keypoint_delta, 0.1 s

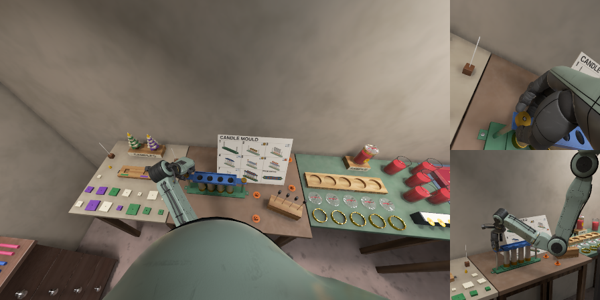R -210 755 442, 0 100 1, 40 -1 92, 21, tips 14 34 148, 32 72 149, 7 77 150, -13 52 68. Base. Camera 923, 0 78 63, 100 0 0

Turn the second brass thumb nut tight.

R502500500501500504498500495t501501500i499501500m500501500r500499500 B500500500
